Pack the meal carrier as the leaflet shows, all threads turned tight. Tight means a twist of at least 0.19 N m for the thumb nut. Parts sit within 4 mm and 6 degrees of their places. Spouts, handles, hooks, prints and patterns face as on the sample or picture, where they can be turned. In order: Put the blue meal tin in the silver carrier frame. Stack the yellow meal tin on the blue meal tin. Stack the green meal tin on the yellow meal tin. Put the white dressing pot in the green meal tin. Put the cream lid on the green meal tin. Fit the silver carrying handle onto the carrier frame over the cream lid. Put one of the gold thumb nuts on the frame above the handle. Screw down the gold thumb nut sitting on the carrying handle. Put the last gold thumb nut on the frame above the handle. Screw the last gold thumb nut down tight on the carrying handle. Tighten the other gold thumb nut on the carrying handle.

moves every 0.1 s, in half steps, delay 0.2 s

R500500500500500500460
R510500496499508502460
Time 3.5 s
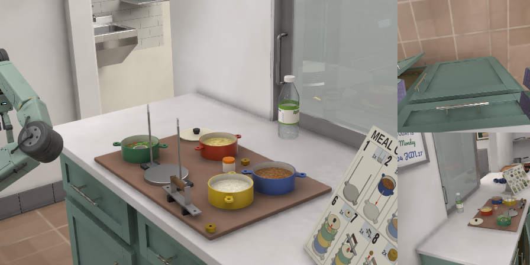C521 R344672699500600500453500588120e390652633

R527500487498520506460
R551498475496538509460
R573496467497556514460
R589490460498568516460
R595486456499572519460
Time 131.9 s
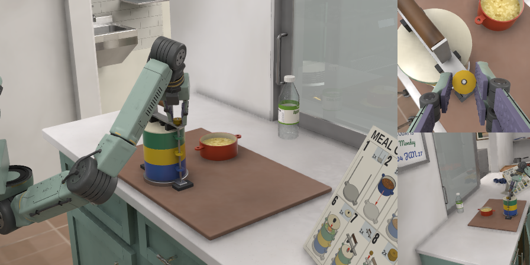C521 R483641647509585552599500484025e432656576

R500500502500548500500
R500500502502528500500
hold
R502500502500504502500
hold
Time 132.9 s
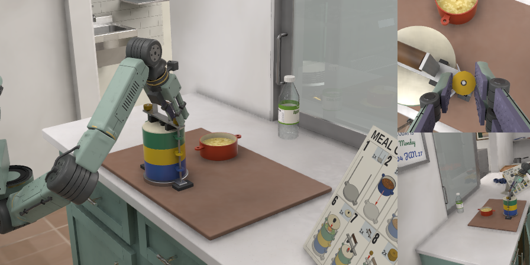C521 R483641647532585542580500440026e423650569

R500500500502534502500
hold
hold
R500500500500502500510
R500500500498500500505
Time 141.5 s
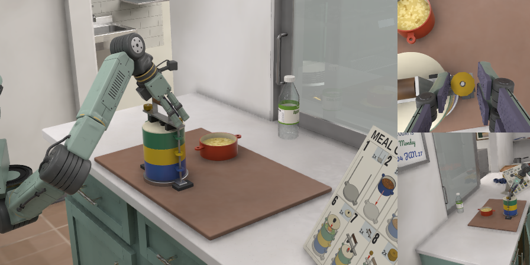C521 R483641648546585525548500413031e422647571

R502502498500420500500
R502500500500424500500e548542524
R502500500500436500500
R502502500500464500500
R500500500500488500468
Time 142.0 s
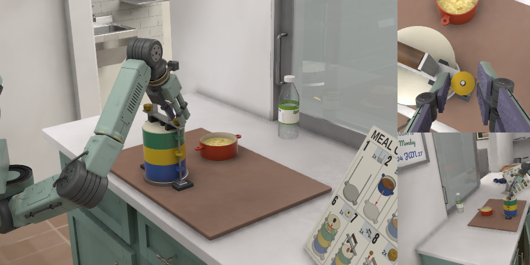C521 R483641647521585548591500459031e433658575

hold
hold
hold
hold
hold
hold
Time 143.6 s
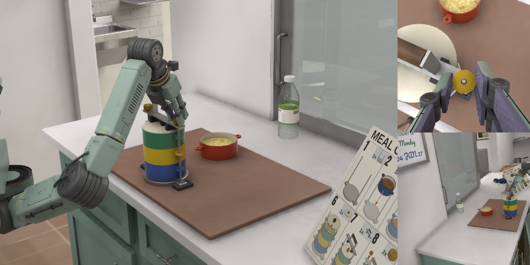C521 R483641647530585543582500442025e428654571

hold
R502502502500504500510
R502502502500504500506
hold
hold
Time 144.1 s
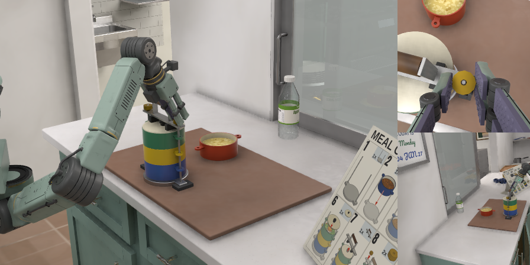C521 R483641647534585540577500436029e427653571

R500496498
R500484500
R500470500
R507460495502500498500
R519458490
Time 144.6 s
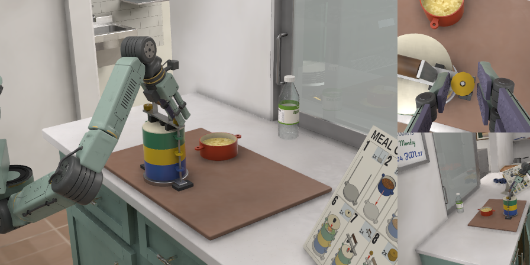C521 R483639647534585540576500435032e427651573

R542470487502500498500
R560486487502500496500
R570492488504504496500
R572488488504508496500
R570470502505516494500
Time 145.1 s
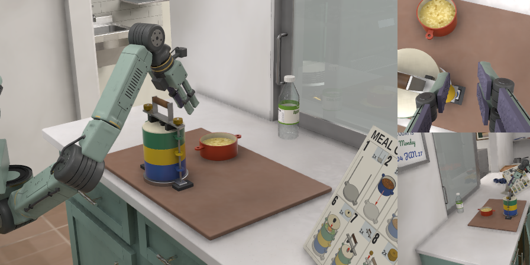C521 R493631644535584542576500435032e429647579

R572456518503524492500e520472575
R569456534503526492500e530480592
R559468543503520494500e532492594
R542480535502512496500e524498573
R526490523502506496500e515502546
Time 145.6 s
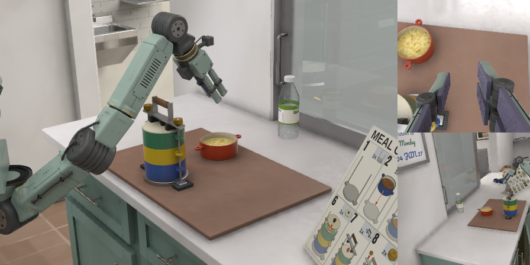C521 R512622648545581538564500423032e435642600

R513496510e508504521
hold
hold
hold
hold
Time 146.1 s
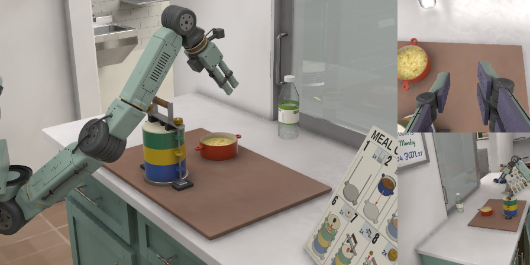C521 R517620652548580537561500421032e437642607

B499502499
B497506497
B494510496
B492513494
B490516492
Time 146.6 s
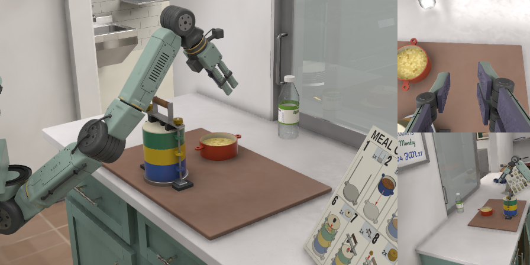C521 R516620653548580537561500421032e435642608

B488520490
B486523489
B484527488
B483529487
B481533485
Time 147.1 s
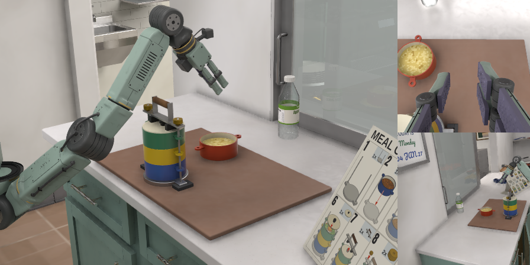C521 R508620655549580535558500418032e426642613

B480535484
B478537482
B477539481
B476541481
B476543481
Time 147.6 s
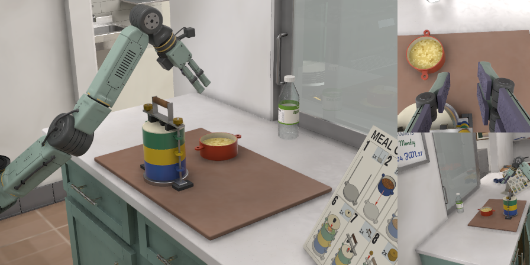C521 R495620659551580532552500415032e411642622

B475544480
B475543479
R500500500 B474544479
B474545479
B474545480
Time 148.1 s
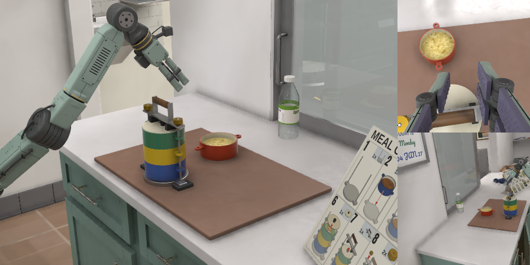C521 R480620665554580528546500411032e393642635

B475544479
B476542480
B476541481
B476541481
B478538482
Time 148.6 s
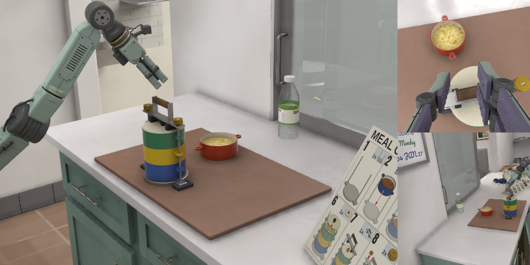C521 R465620672556580524539500408032e376642649

B479537483
B480534484
B481531485
B483529487
B485526488
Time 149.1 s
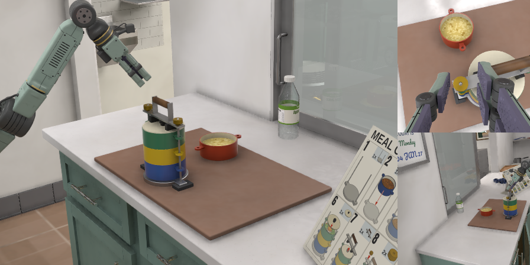C521 R454620679557580520533500405032e363642662

B487522490
B489518491
B491515493
B493511495
B495508496
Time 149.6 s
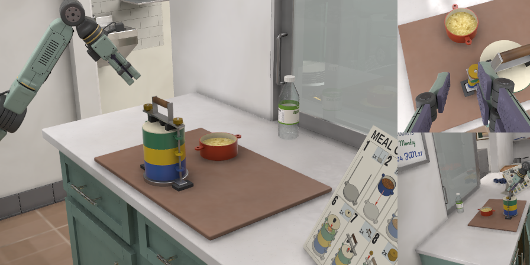C521 R447620684558580518529500404032e356642670

B498504498
hold
hold
hold
hold
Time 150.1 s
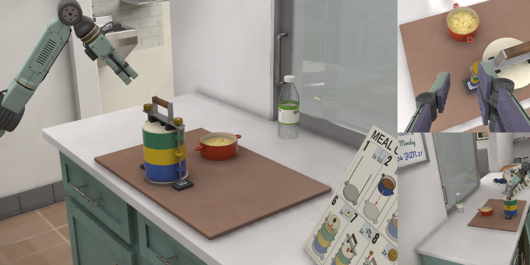C521 R446620685558580517528500404032e355642671

hold
hold
R515500494500502500500
R530502490501504498500e518500528
R544510486501508496500e522504529
R553522482501510496500e521506523
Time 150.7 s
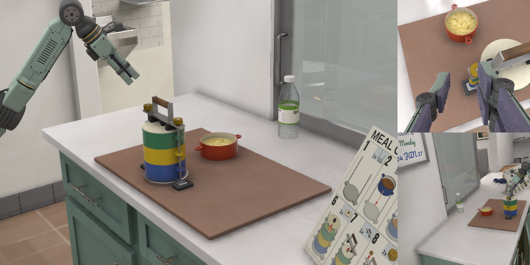C521 R449620684559579517527500404032e356642674

R540522485499508496500
R521520492
R509512496499502498500
hold
hold
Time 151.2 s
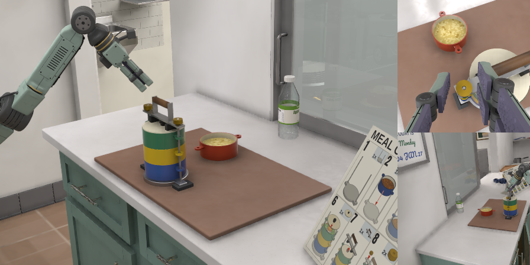C521 R458625681561578513522500402032e360645676

hold
R498512501
R500528500
R501540498
R500546500
R498548501
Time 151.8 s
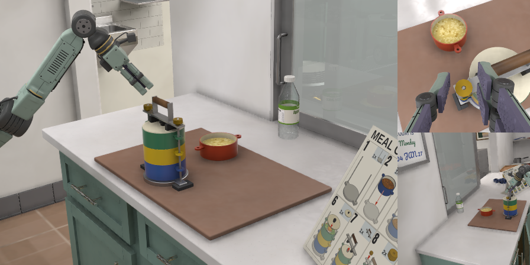C521 R458629681562578513521500402032e360650669

R500546500
R500538500
R500528500501500502468
R498514501
hold
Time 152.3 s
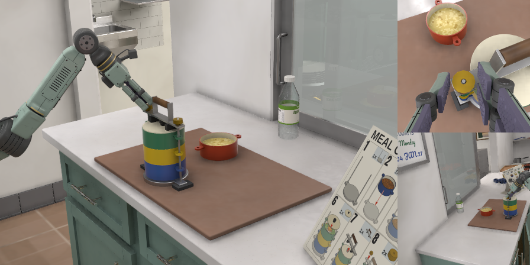C521 R458641681562578513521500402031e360660660

R500502500
hold
hold
R500502500502502499500
R501502502502520499500
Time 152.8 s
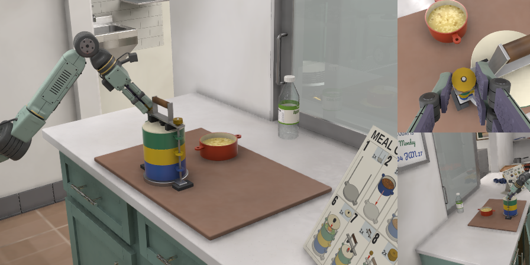C521 R458642681561578513521500402026e360661660

R499502504500540500500
R501502504501556502500e504488515
R502502506502564501500
R502502506502568499500
R502502506502568499500
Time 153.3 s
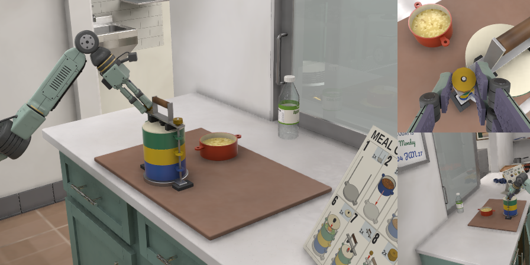C521 R457642682563578492488499401026e361658663

R503502505502566499500
R505502505502566499500
R505502503502560499500
R505502503502548499500
R502502501502528499500
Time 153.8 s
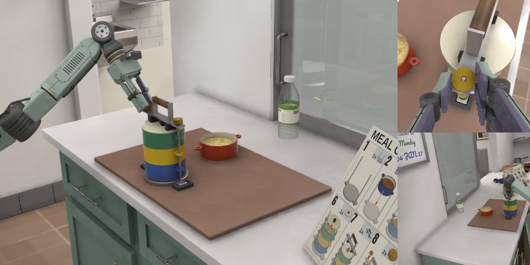C521 R458642683546577456432499427026e366650682

hold
hold
R500502500502500499510
R500502500502500499506
hold
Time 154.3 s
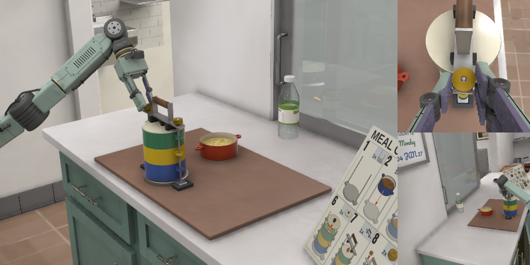C521 R458642683537578449420499440026e368648689

hold
R500498500500494500500
R499500498500474500500
R499500496500450500500e481524420
R496500493500430500500
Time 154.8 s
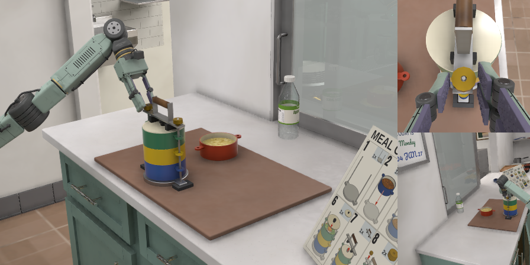C521 R458642683539578451422500437032e367649684

R496500493502420499500
R496498493502424499500
R497498495500436500500
R499500498500464500500
R500502500500488500468
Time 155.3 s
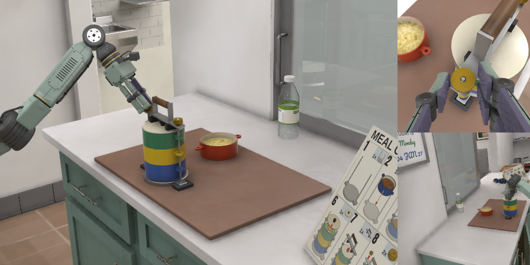C521 R457642682561578485476500403032e360657663

hold
hold
hold
hold
hold
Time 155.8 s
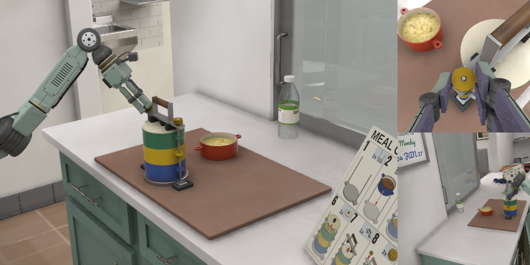C521 R457642682563577491486500401026e360658662

R500500500502504499500
R501500502502518499500
R501500504502536499500
R503500503502550499500
R503500503502558499500e523478554
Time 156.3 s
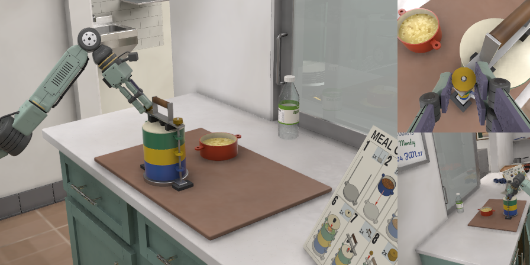C521 R457642682561578485477500403026e361656664

R503500503502560499500
R503500503500560500500
R503500503500554500500
R503500503501542498500
R502500501501524498500
